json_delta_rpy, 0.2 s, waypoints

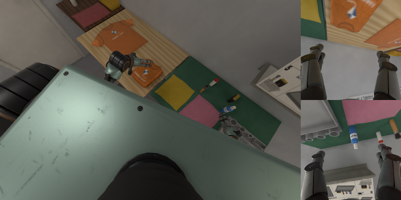R 364 -411 169, 76 -25 -60, 40 90 14, 126, tips 0 -75 146, 12 74 147, -12 74 147. L 482 278 276, 71 0 -71, 0 100 0, 126, tips 0 75 145, 12 -74 147, -12 -74 147. Base. Camera 98 22 817, 28 14 -95, 43 -90 0

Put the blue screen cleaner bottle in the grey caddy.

{"right": {"position": {"x": 18.6, "y": -2.3, "z": -6.1}, "rotation": {"roll": -0.1, "pitch": -0.3, "yaw": 0.3}, "grip": 0.89, "thumb": {"thumb_x": 0.0, "thumb_y": 12.0, "thumb_z": 0.0}, "index": {"index_x": 0.0, "index_y": -12.0, "index_z": 0.0}, "middle": {"middle_x": 0.0, "middle_y": -12.0, "middle_z": 0.0}}, "left": {"position": {"x": 1.6, "y": -0.8, "z": -0.5}, "grip": 0.90, "thumb": {"thumb_x": 0.0, "thumb_y": -12.0, "thumb_z": 0.0}, "index": {"index_x": 0.0, "index_y": 12.0, "index_z": 0.0}, "middle": {"middle_x": 0.0, "middle_y": 12.0, "middle_z": 0.0}}, "base": {"forward": 0.2, "left": -0.2, "turn_left": 0.0}}
